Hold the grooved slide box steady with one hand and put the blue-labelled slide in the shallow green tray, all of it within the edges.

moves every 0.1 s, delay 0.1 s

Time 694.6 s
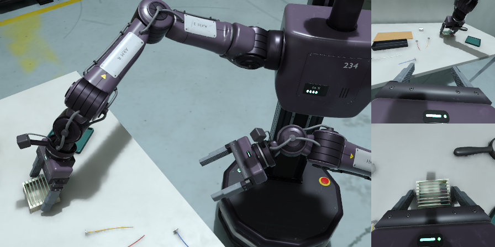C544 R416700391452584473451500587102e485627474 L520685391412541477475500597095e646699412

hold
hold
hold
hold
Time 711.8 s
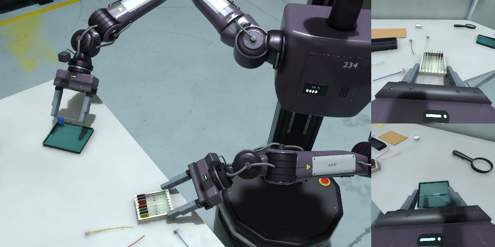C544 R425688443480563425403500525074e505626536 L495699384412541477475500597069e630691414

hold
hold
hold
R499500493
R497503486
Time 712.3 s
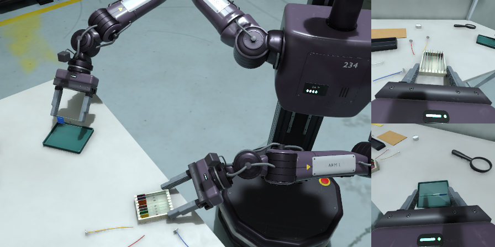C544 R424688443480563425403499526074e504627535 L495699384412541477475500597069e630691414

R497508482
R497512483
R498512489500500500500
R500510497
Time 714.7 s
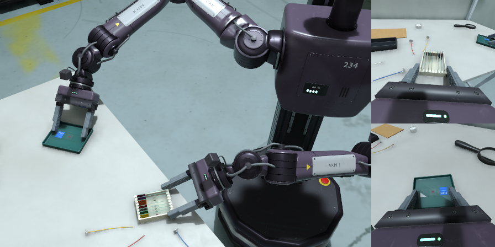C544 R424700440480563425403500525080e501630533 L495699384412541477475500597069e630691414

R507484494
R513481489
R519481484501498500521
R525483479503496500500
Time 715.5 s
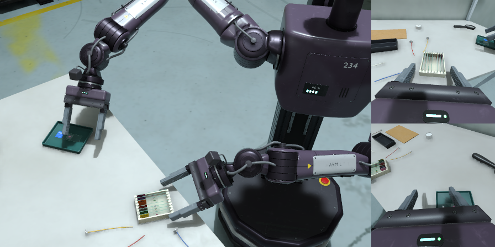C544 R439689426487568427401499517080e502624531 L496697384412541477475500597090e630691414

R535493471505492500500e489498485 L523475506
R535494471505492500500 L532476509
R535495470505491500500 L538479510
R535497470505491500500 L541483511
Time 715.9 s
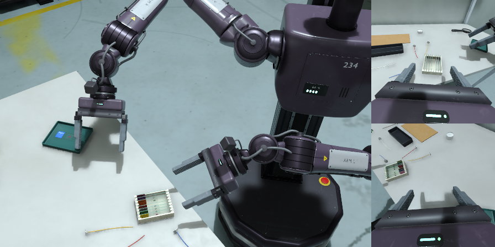C544 R454686413496573432400498504101e498622525 L505686387412540477475500597090e636692411

R534498471505492500500 L539487511
R534499471505492500500 L535490510
R534501471505492500500 L529493508e514508501
R533502472505492500500 L523495506
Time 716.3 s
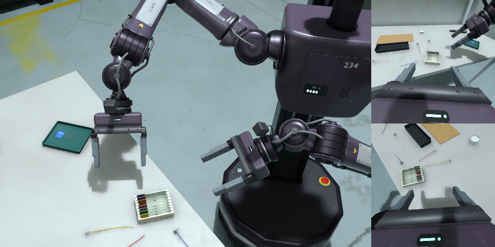C544 R469686399505579438400498490101e492622514 L522680391411540477474500597090e647696409

R530503474504492500500 L516496505
R527504477504493499500 L509498503
R524505482503495499500
R519506485502496500500
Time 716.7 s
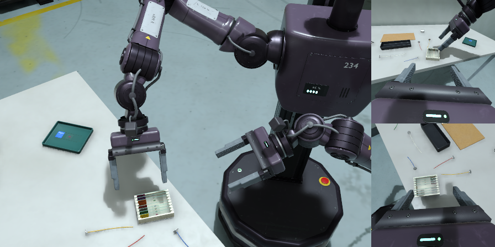C544 R482688387512583445402500479101e487623500 L529679393412541477475500597090e651698410

R514505489
R509505494
R505504498
R503503500
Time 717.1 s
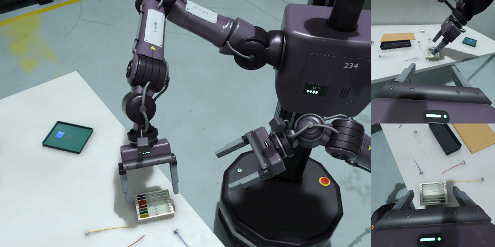C544 R488691381514584448403501475101e486623494 L529679393412541477475500597090e651698410

R502501500
hold
hold
hold
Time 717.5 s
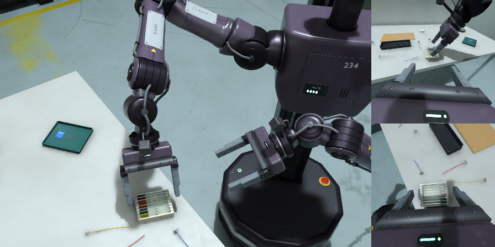C544 R489692381514584447403501475101e486624494 L529679393412541477475500597090e651698410

R501505502
R500511502500500501500
R500514502
R500515502
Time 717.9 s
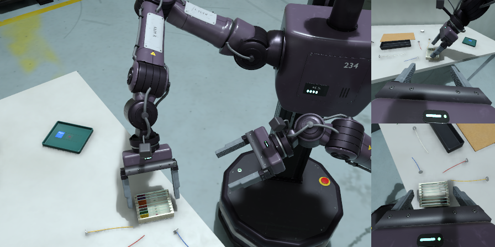C544 R489696381513584447403500475101e485625493 L529679393412541477475500597090e651698410

R501513502
R501508501
R501503501
hold
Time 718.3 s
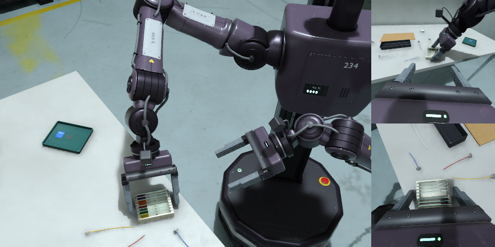C544 R489701381514584447403500475101e484627493 L529679393412541477475500597090e651698410

R501499501
R501499501500500501479
hold
R501498501500500500500
hold
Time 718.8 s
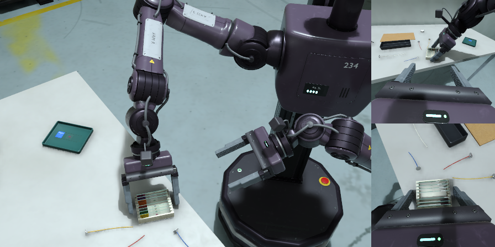C544 R489701381513584447403499475101e484627493 L529679393412541477475500597090e651698410

hold
hold
hold
hold
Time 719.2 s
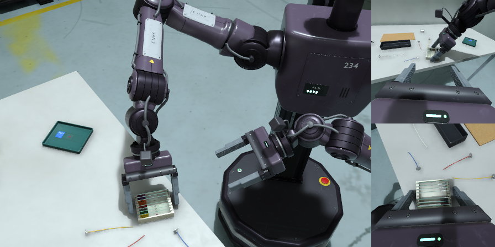C544 R489701381513584447403500475093e484627493 L529679393412541477475500597090e651698410

hold
hold
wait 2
R496493502
R490486503500501500500
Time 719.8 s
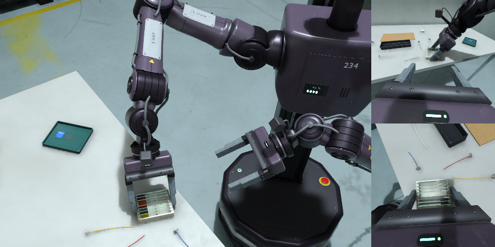C544 R488700381513584448403500475085e485626493 L529679393412541477475500597090e651698410

R482485503500504500500
R476488504500509500500
R473491504500514500500
R472492504500517501500
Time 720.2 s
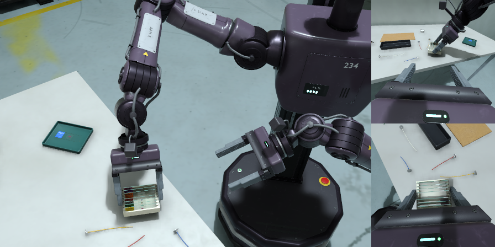C544 R479695382508584446401500485085e485625494 L529679393412541477475500597090e651698410

R472494504500518501500
R472495504500519500500
R472496504500519500500
R472497505500518501500
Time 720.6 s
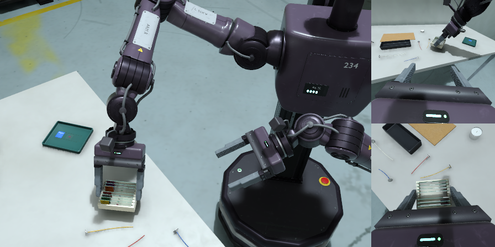C544 R466693383493584447401500514085e485625495 L529679393412541477475500597090e651698410

R472497505499518501500
R472497505499518500500
R472498505500518500500
R472499506500519501500
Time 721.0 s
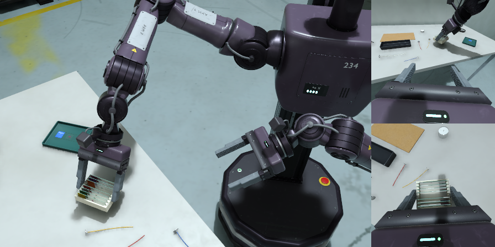C544 R453692385478584450409501540085e485624493 L529679393412541477475500597090e651698410

R472499506500519501500
R473499506500518500500
R473500506500518500500
R473501506500518501500
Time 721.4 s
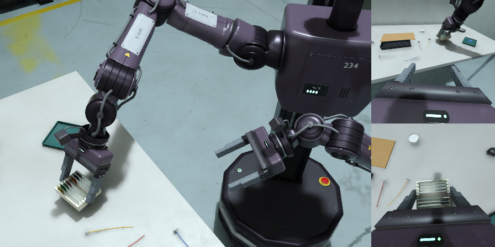C544 R440693387465584459424500565085e486623488 L529679393412541477475500597090e651698410

R473502506500518501500
R473503506500518500500
R473504506500515500500
R473506506500511501500
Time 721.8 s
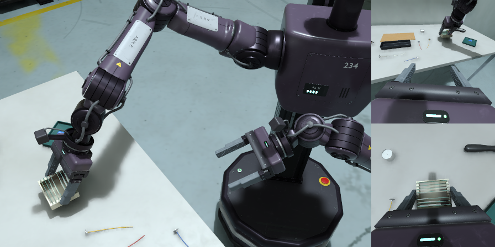C544 R427695389455584470444500583085e487622479 L529679393412541477475500597090e651698410

R476507505
R480509504
R488509503499500500500
R495507502
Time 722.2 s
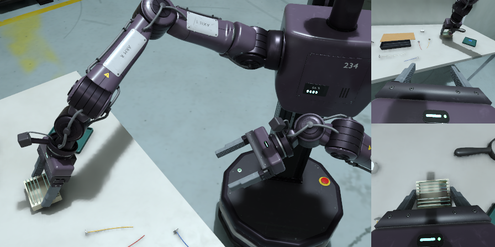C544 R417699391453584473450500587085e487624473 L529679393412541477475500597090e651698410

hold
hold
R502500501
hold
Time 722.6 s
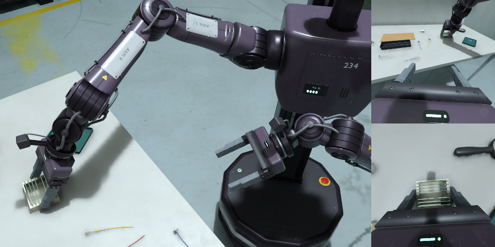C544 R416701391453584473450500587085e486625473 L529679393412541477475500597090e651698410

R501500501500500500519
hold
hold
hold
hold
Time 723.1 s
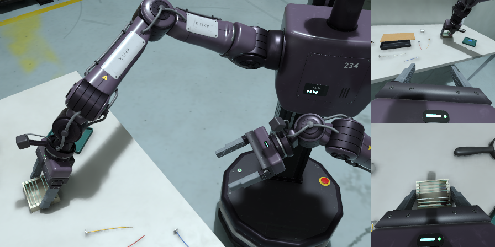C544 R416701391453584473450500587093e486625473 L529679393412541477475500597090e651698410

hold
R502496501
R502491502
R502484502
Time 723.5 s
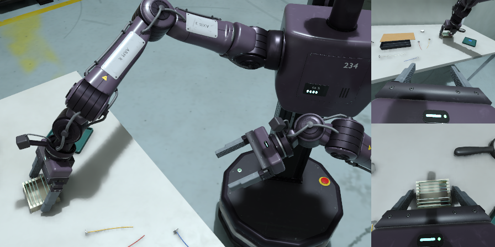C544 R416700391453584473450500587104e486625473 L529679393412541477475500597090e651698410

R504476503
R507471504
R512467507
R516466510
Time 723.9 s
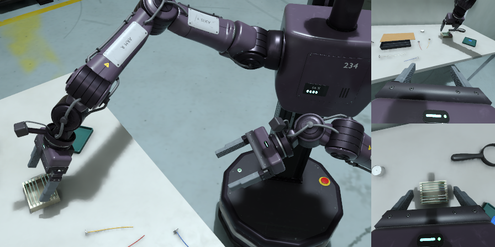C544 R418690392453584473450500587104e488621475 L529679393412541477475500597090e651698410

R520470511
R521476512
R519483511
R515488510
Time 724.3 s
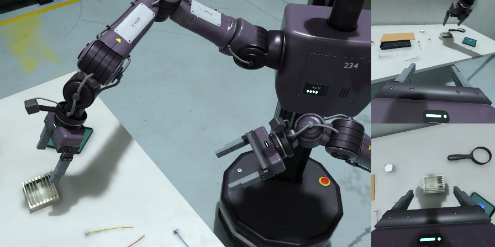C544 R426678396452584473450500587104e489616483 L529679393412541477475500597090e651698410

R509494506
hold
hold
hold
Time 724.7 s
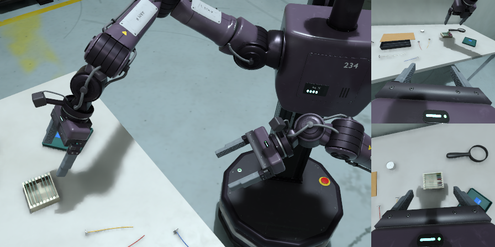C544 R429676398453584473450500587104e490615486 L529679393412541477475500597090e651698410

R502498501
hold
hold
hold
hold
